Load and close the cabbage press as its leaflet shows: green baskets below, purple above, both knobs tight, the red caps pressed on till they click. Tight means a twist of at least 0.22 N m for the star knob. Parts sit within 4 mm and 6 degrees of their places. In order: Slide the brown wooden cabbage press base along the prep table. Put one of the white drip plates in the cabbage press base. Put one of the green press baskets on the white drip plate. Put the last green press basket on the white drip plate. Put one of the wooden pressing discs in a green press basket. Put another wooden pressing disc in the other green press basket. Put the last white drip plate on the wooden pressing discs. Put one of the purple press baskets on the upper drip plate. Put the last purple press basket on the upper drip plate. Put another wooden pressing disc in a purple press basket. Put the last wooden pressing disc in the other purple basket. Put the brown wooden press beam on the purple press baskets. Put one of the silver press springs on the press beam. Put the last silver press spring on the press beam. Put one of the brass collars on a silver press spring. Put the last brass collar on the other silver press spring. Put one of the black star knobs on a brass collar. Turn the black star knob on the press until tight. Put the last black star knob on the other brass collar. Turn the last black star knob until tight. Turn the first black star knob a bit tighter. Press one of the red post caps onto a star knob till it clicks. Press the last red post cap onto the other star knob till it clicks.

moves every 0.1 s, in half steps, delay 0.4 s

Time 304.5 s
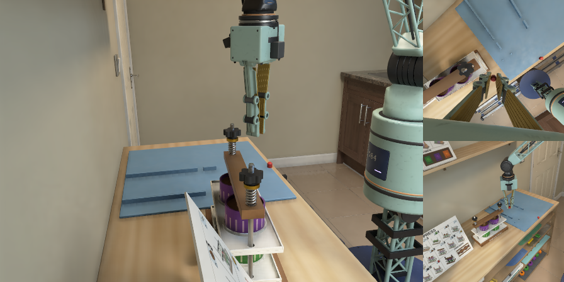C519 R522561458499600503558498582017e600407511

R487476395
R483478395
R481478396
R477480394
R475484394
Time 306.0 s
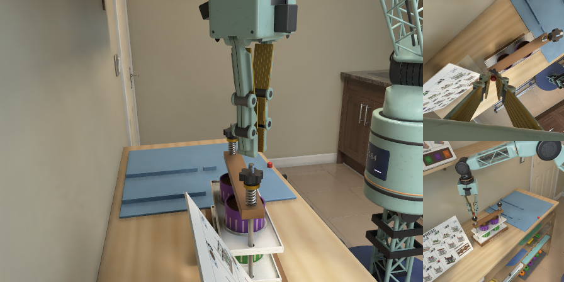C519 R512547385500600502558498582017e590440470

R498510504498500498500
R498512502
R498512500
R500510498
R500506500
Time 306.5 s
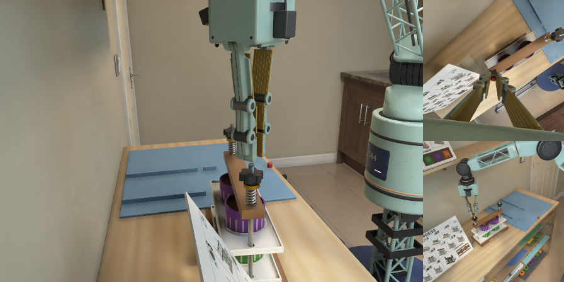C519 R512548385500600501558500582017e590439471

hold
hold
R500506502
R500512502
R500514500
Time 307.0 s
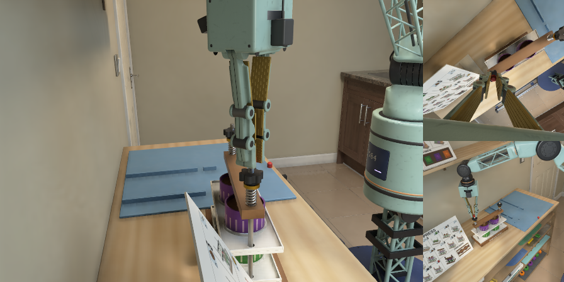C519 R511551385500600500558500582017e589440471

R500514500
R498514502
hold
hold
R498506502
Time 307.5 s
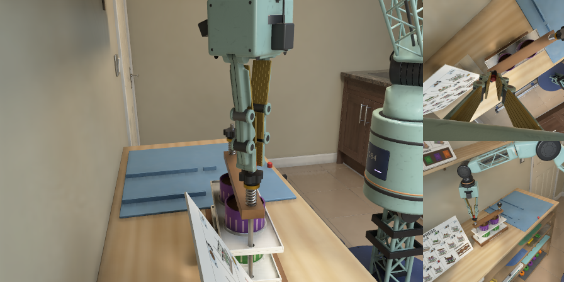C519 R512552385500600500558500582017e589440470

R498500502
R498498502
hold
R498496502
hold
